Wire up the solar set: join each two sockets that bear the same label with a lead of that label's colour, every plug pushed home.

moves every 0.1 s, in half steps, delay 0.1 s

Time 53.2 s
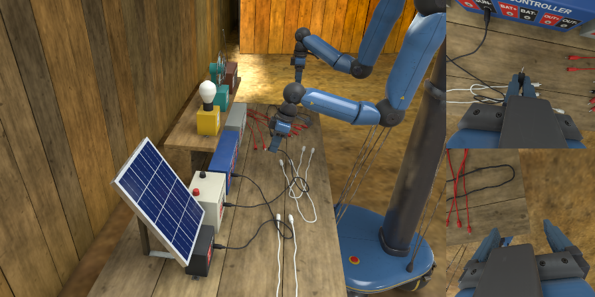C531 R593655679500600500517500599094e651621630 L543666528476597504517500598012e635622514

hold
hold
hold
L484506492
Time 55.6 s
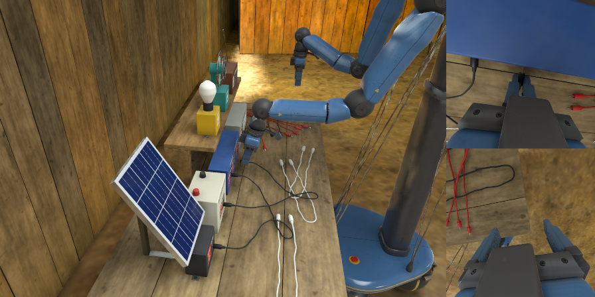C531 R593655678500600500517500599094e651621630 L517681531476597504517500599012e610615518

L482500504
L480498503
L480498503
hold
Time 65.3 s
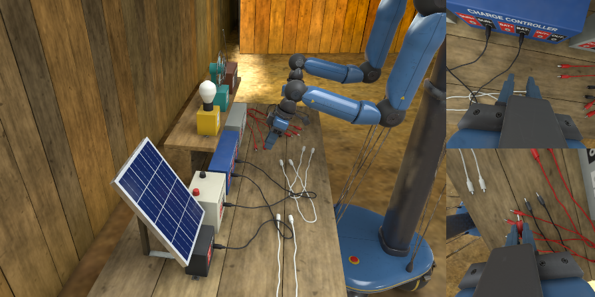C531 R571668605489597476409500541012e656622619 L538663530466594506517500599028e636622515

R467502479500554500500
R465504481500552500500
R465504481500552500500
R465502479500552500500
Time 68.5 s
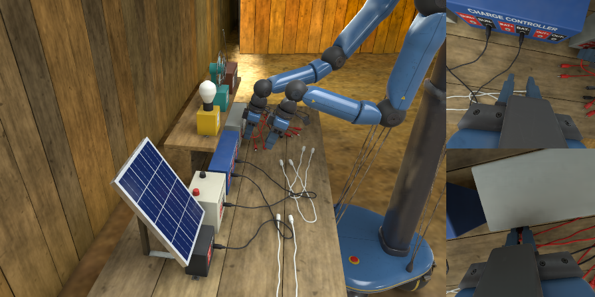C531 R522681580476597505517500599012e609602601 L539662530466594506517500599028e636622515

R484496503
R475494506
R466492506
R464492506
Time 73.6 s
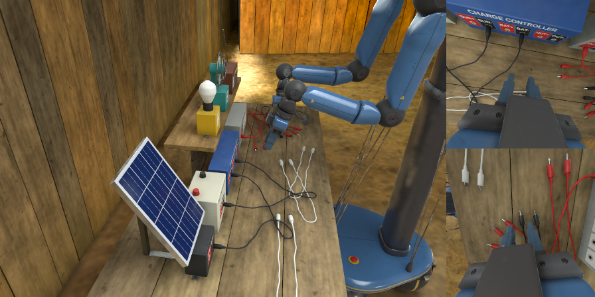C531 R563677599500597476400500500028e643620618 L538663530466594506517500599028e636622515

hold
hold
hold
R499516497500502500490
R498530495
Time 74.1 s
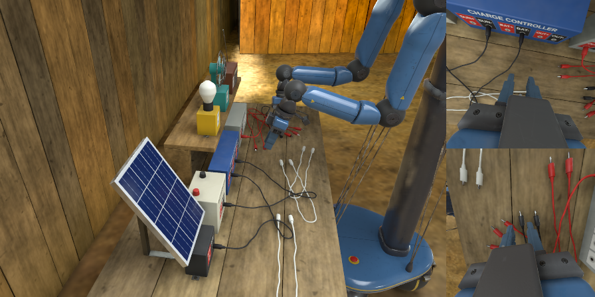C531 R563678599500597476400500500028e643620618 L538662530466594506517500599028e635622515

R497522497501500498500
R498510499
R499518497
R499532497
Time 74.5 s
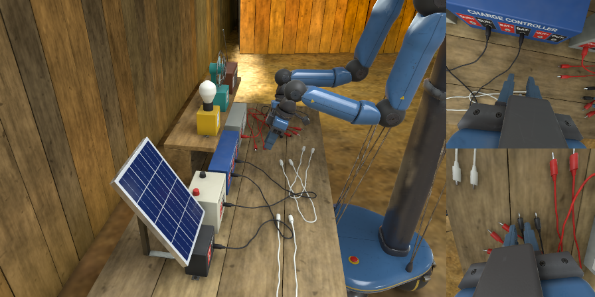C531 R562683598501597476400501500018e642620618 L538663530466594506517500599028e635622515

R500530500
R500522500
hold
R500502500
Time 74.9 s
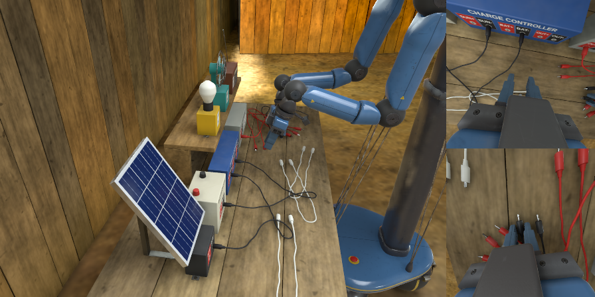C531 R562689598501597476400501500018e641620618 L538662530466594506517500599028e635622515

R502500501500500500482
hold
hold
hold
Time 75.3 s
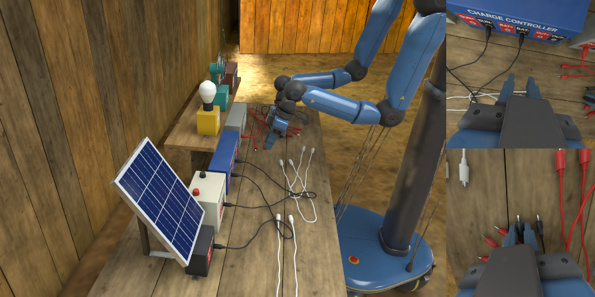C531 R562690598501597476400501500018e641620618 L538663530466594506517500599028e635622515

hold
hold
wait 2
R500480500499506502500
R498460499499514502500
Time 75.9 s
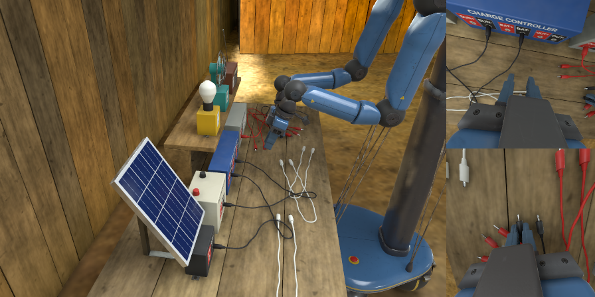C531 R562690598501597476400501500012e641620618 L538663530466594506517500599028e635622515

R496454499500530500500
R494458500500544500500
R489466500500552500500
R483470500500554500500
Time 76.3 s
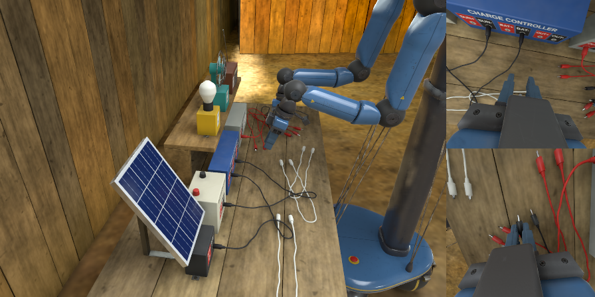C531 R562680598494597476402500522012e645621618 L538663530466594506517500599028e635622515

R478474501500554500500
R477480500500554500500
R474484501500554500500
R471488502500554500500
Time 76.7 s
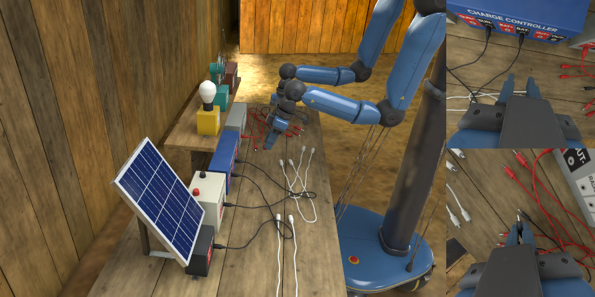C531 R557675598485597481420500560012e645621617 L538663530466594506517500599028e635622515

R470492502500554500500
R470496502500554500500
R470500502500554500500
R470502502500554500500
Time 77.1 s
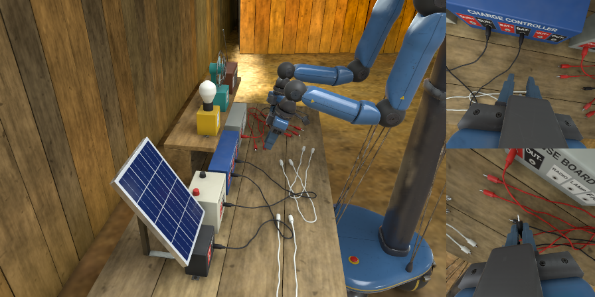C531 R550673599479597489452500588012e642620616 L538662530466594506517500599028e635622515

R470502502500554500500
R468502501500554500500
R470504502500550500500
R470504502500542500500
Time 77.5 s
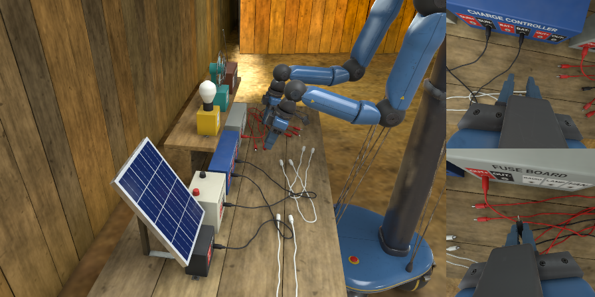C531 R543674599476597498492500600012e636618614 L538662530466594506517500599028e635622515

R476504502499530502500
R485502501499518502500
R494500500500508500500
hold
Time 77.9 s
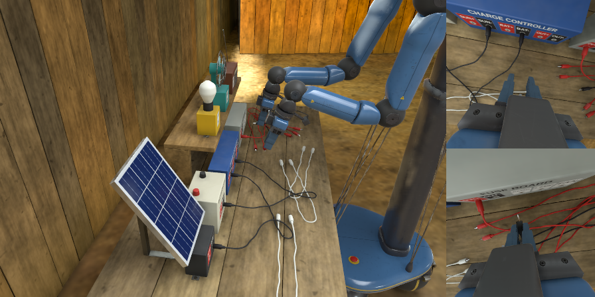C531 R538675599476597504516500599012e631616613 L538663530466594506517500599028e635622515

hold
hold
hold
R488510485501500503500
R477522470502500507500
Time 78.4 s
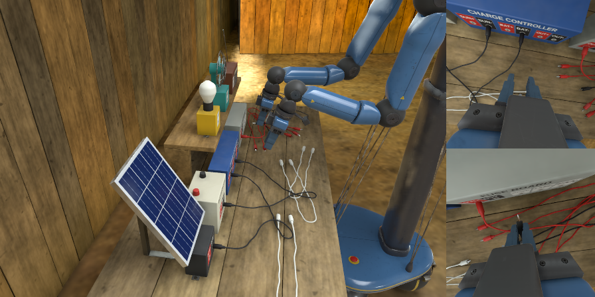C531 R538675599476597504517500599012e630616612 L538663530466594506517500599028e636622515

R468526460501500509500
R463526461501500509500
R465516472501500509500
R473508488
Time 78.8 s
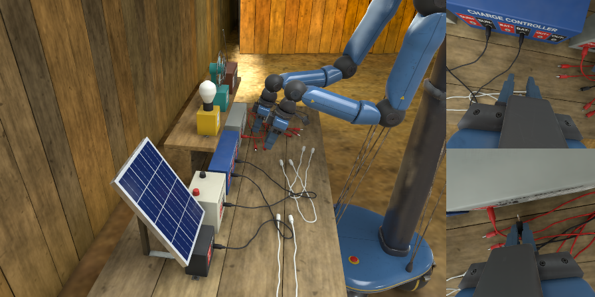C531 R531681591471595505517500599012e625613609 L538662530466594506517500599028e636622515

R479502499
R482498504
R482500504
R480498503
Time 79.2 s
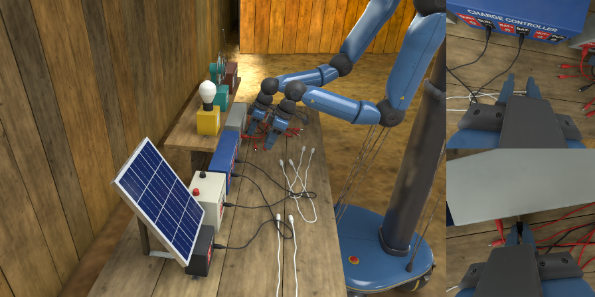C531 R526682590469595506517500599012e620610607 L538662530466594506517500599028e635622515

R486498503
hold
hold
hold
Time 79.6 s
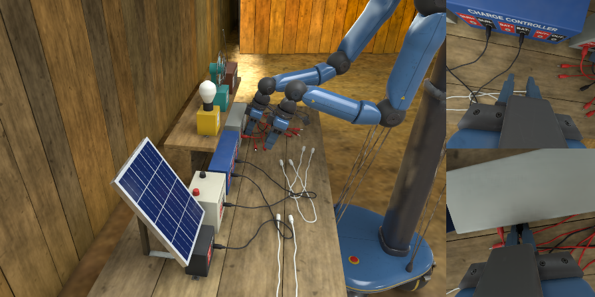C531 R524682590470595505517500599012e617609607 L538662530466594506517500599028e636622515

R484496503
R475494504
R468492505
R466490506
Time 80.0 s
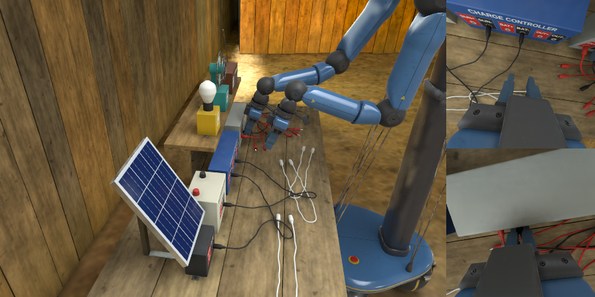C531 R523682591470595505517500599012e615607607 L538662530466594506517500599028e636622515

R468492505
R471494504
R487496501500502511500
R502500501
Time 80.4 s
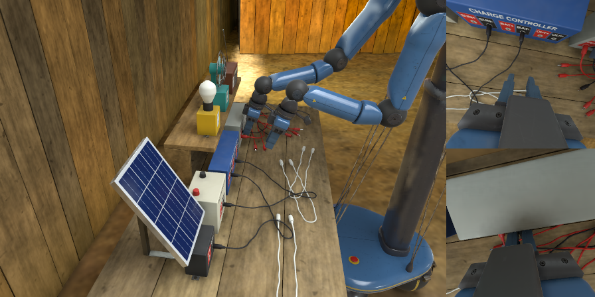C531 R522681591473596505517499599012e613606606 L539662530466594506517500599028e636622515

R504500500
R504498500501500503500
hold
hold
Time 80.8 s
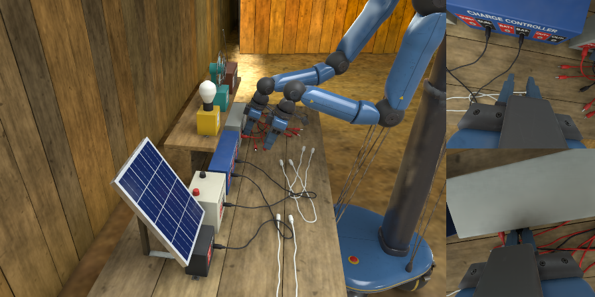C531 R522682591469595505517500599012e616609607 L538663530466594506517500599028e635622515

R502498501 B500500500
hold
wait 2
R500498500500500500516
hold
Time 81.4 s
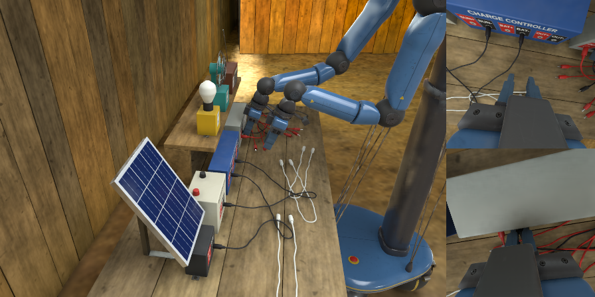C531 R522682591469595506517500599012e616608607 L538663530466594506517500599028e635622515

hold
hold
R503500499
hold
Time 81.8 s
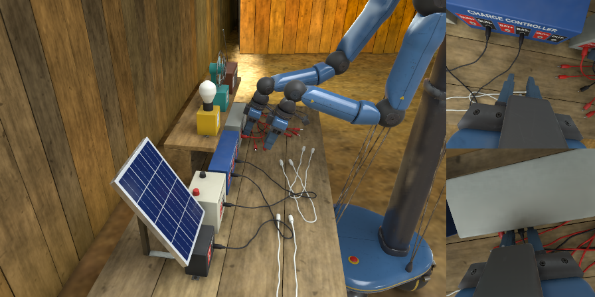C531 R522681591469595506517500599028e616608607 L538663530466594506517500599028e635622515

R502498501
R504480500 L500502513500490500500
R513456500 L498504529501478498500
R528438517502500507500 L496504541500466496500
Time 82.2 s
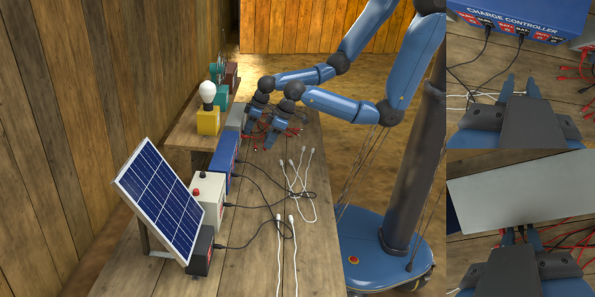C531 R523678590469595506517500599028e617609607 L538663532466594504512500599028e635622515

R546432536503500516500 L493504547500454494500
R561442559503500527500 L493504548500448494500
R570460575506500536500 L493504548502446494500
R574474583509500540500 L493504547502446494500
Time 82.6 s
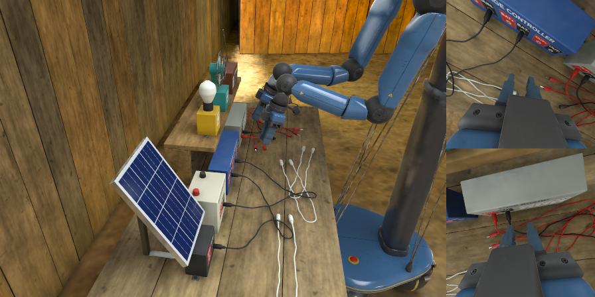C531 R534665600454589507517501599028e635618612 L536664542471596493476500597028e628621519

R572482582507500539500 L495504543502446494500
R562488570506500530500 L495506543504444495500
R546492553505500521500 L493506542506444496500
R527494531504500512500 L493506542506446496500
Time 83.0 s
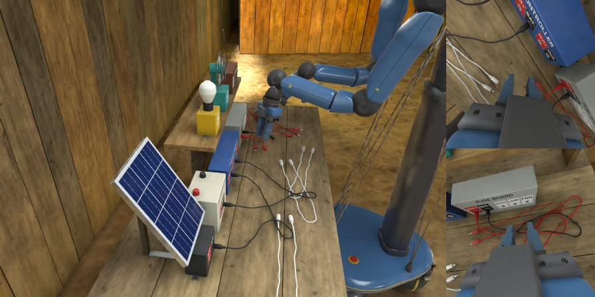C531 R549661616434574511517500599028e665623619 L535666552480597485438500578028e619618526

R510498512 L495508543507446494500
L494510545506444496500
L493510547506446496500
L493514548507446498500
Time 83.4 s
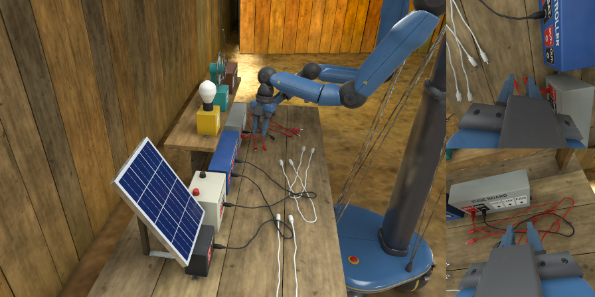C531 R551661619431572512517500599028e671623620 L533668562491598482411500546028e610613533

L495520549507444498500
L496530541507450498500
L495538530506458500500
L498536516504474501500
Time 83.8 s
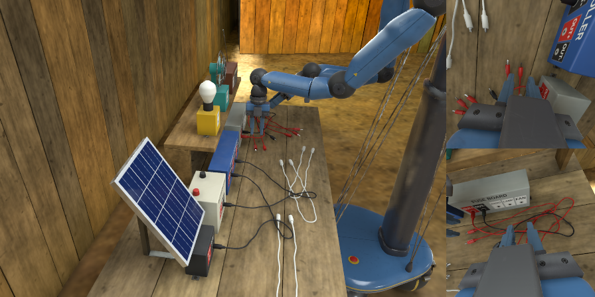C531 R551661619431572512517500599028e671623620 L532674572499599485400500508028e601607539

L500528506502490501500
L500516500
hold
hold
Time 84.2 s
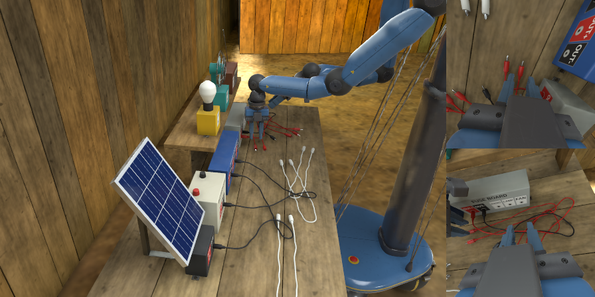C531 R551661619431572512517500599028e671623620 L531679573500599486400500499028e599605541

hold
hold
L501516498
L501534498
L499540497
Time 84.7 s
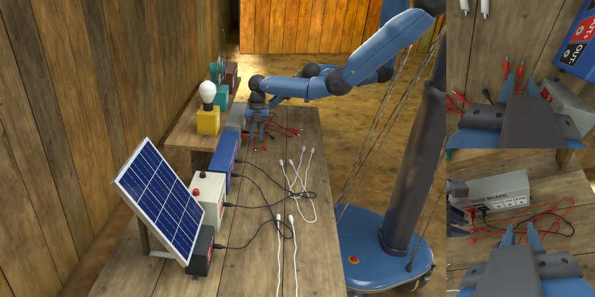C531 R551661619431572512517500599028e671623620 L532680573500599486400500500028e599605541

L499538497
L501530498
L501520498
L500510500
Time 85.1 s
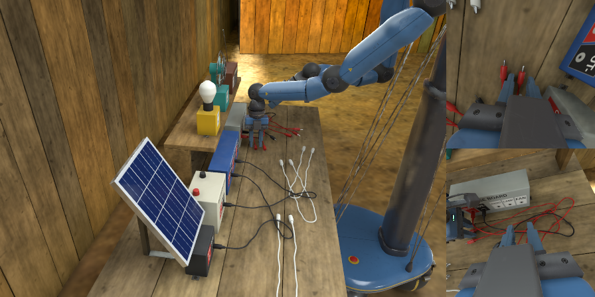C531 R551661619431572512517500599028e671623620 L532689572500599486400500500028e596602542

hold
hold
L500498500500500500472
hold
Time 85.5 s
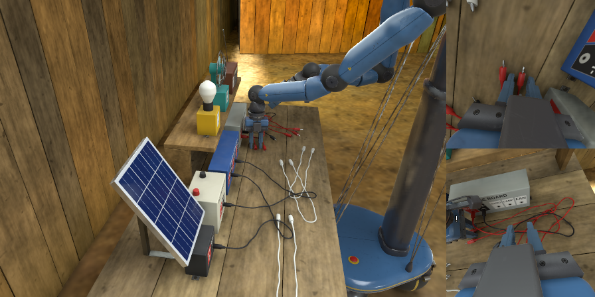C531 R551661619431572512517500599028e671623620 L532690572500599486400500500028e595602543

hold
L500500500
hold
hold
hold
